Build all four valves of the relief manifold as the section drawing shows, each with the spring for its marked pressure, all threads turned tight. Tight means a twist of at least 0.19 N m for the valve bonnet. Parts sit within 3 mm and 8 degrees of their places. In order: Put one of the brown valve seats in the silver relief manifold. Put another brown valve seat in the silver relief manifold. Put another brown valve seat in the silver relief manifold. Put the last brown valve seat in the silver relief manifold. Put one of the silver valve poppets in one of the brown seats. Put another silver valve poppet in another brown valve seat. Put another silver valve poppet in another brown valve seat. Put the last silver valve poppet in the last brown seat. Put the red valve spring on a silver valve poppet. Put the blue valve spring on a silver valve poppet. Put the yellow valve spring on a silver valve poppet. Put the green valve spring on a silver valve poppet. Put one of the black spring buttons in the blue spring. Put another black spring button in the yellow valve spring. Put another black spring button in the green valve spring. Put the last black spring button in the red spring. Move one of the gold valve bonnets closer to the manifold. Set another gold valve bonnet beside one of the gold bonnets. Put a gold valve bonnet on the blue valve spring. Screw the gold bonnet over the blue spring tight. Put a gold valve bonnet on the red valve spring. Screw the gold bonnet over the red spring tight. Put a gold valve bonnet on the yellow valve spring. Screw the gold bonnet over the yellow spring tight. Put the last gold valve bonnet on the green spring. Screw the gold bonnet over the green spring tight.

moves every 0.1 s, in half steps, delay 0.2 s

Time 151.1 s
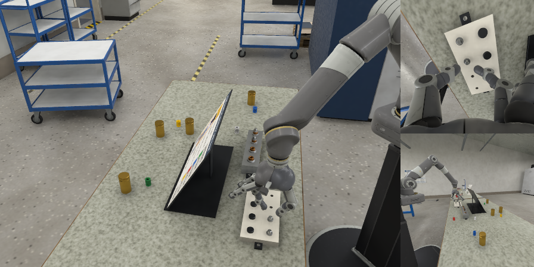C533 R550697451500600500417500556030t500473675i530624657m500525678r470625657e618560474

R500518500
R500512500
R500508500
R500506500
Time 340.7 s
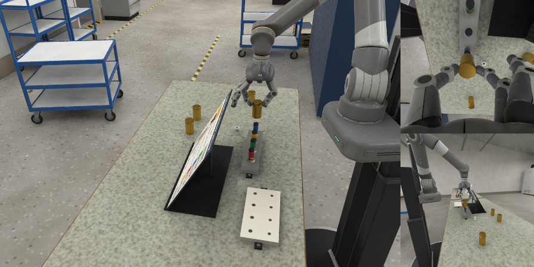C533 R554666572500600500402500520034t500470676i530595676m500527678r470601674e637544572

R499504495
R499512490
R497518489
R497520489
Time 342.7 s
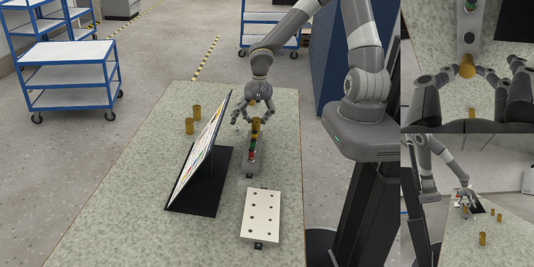C533 R554685570500600500402500520034t500470676i530595676m500527678r470601674e627551580

R500500500500506500500
R498500499500520500500e499502502
R498500499500554500500
R500500500500584500500
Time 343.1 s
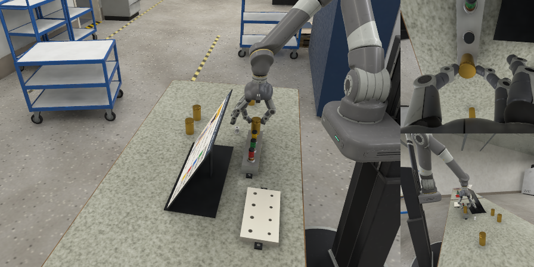C533 R554685570500600500402500521034t500470675i530595676m500527678r470601674e627550580

R500498500500598500500e486482476
R499498502499594502500m500479493r500499500
R499498502499556502500
R499498502500518500500
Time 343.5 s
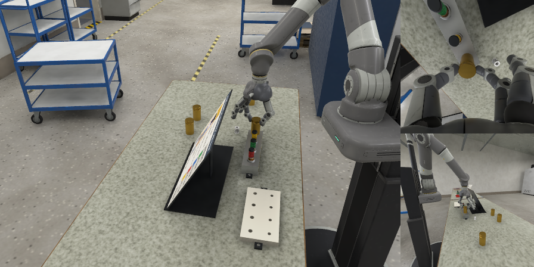C533 R554685570500600500429500571034t500470675i530595676m500527678r470601674e624548576

Rr500497501
hold
R499500502t500510497m500485495
Rt500504499m500495499r500501500
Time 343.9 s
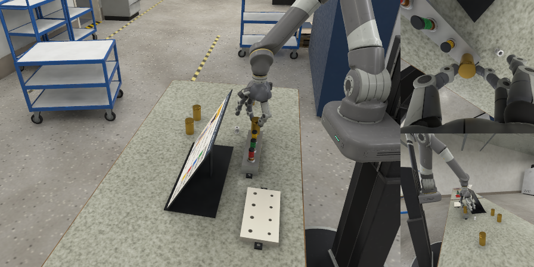C533 R554685570500600500450500587034t500470675i530595676m500527678r470597675e623546574

Rt500499500m500501500r500503499
Rt500498500m500502500r500502499
Rt500497500m500503500
Rt500497500m500504500
Rm500503500
hold
R499500497502498501500i500509496m500501500r500508496
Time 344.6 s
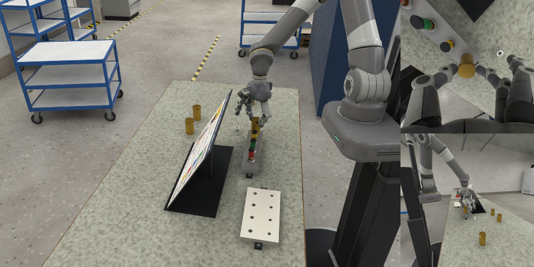C533 R554685570500600500450500586042t500466676i530595676m500531678r470599675e623546574

R500500496507492504500i500519490m500501500r500516491
R502500497512480507500t500499500i500520489r500516490
R502500497509450505500i500517488m500501500r500513490e515496495
R501500498503420502500i500512490r500506495
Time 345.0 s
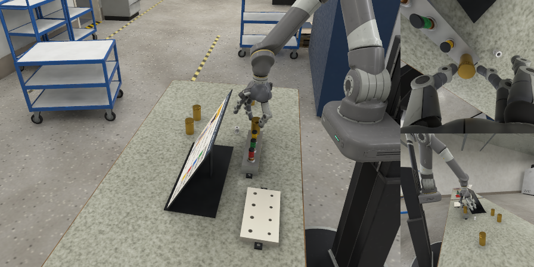C533 R553685570498600503445496584044t500465676i530607670m500532678r470610669e623545573

R501500503500408500500i500509492r500507494
R501500503498406499500i500507495e531526542
R500500500500408500500i500504497r500506495
R500500500500410500500e526530539
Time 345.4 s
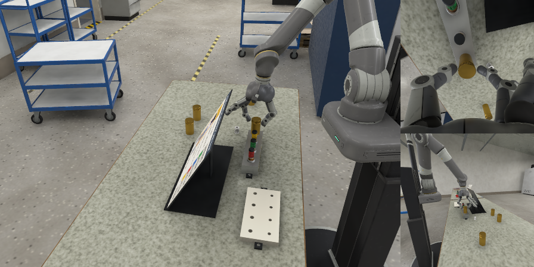C533 R554685569494600503408493538045t500465676i530622659m500533678r470615665e627546575

R501500498500412500500r500505496
R500500500500412500500
R500500500501410498500r500505496e514530531
R500500500501410498500r500505496
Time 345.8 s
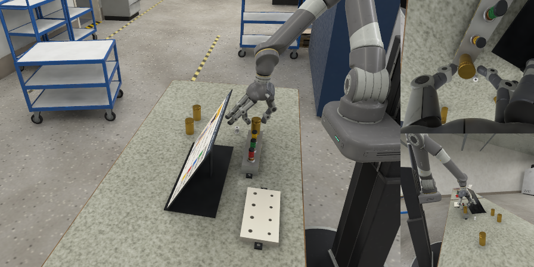C533 R554685569493600498405493469045t500465676i530624657m500533678r470617664e633553583

R499500502500412500500r500505496
R498500499500412500500r500505495
R501500498500412500500e498526522
R500500500501410498500
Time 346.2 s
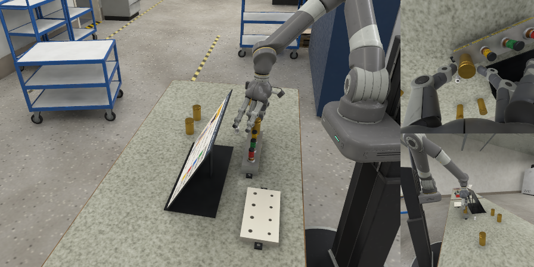C533 R554685569496600494447493416045t500465676i530625657m500533678r470622660e636559589

R499500502501432498500
R498502499500470500500
R501500498500494500500
hold
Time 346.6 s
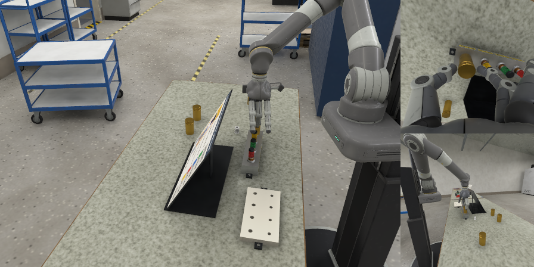C533 R554685569500600493498493400045t500465676i530625657m500533678r470624657e635563593

R500500500
Rt500505500m500495500
R500500500
Rt500505500
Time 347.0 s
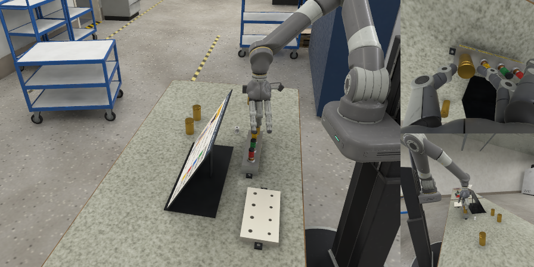C533 R554685569500600493501493400045t500465676i530625657m500533678r470625657e635563593

Rt500499500m500495500
Rt500499500m500496500
Rm500495500
Rt500505499i500499501m500497499r500499501
Rt500511497i500494505m500490496r500495504
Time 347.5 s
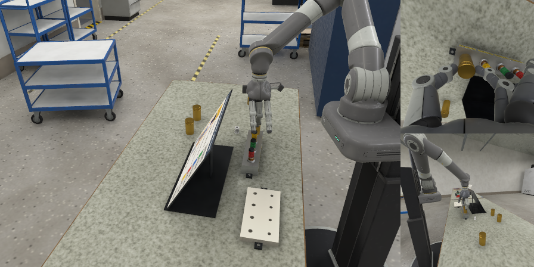C533 R554685569500600493501493400038t500466676i530625657m500527678r470625657e635563593

Rt500516496i500493506m500482494r500493506
Rt500515496i500492506m500481494r500492506
R501500498500522500500i500492506m500481493r500492506e495482485
R501500498500560500500t500514496i500492506r500492506e480446451
R501500498500586500500i500492505r500492505
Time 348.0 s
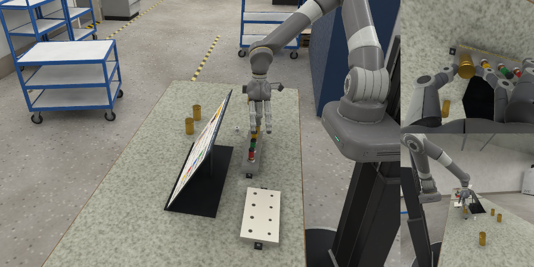C533 R554685569500600493501493400034t500469676i530618662m500526678r470619662e635563593

R500500500500594500500i500492505r500492505
R500498500499596502500i500492505r500492505
R501498498499596502500i500492505r500493504
R501500498500596500500i500492505m500480493r500493504
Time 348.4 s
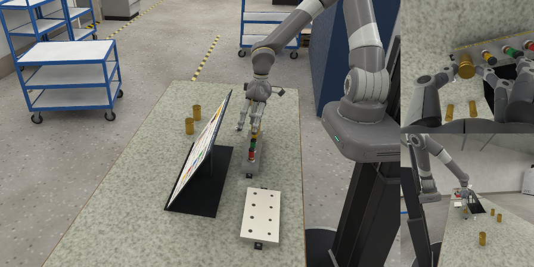C533 R554686569496600495446494416033t500469676i530608669m500526677r470609668e631553584

R501500498500596500500i500492504r500493504e460452430
R501500498500598500500e452450416
R501500498500600500500r500494503
R500498500499600502500i500497501
